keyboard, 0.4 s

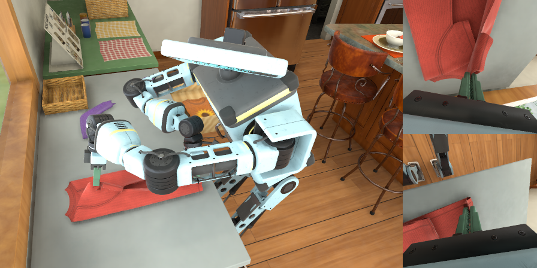R 31 891 767, 14 89 -42, 29 -45 -85, 4. L -318 831 687, -13 92 -37, 30 -32 -90, 4. Base. Camera 1741, 4 65 76, 100 -5 0

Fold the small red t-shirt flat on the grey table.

R> a3 f6 w11 k5 l1 x3 L> a11 f21 w32 k4 e1 j1 x3
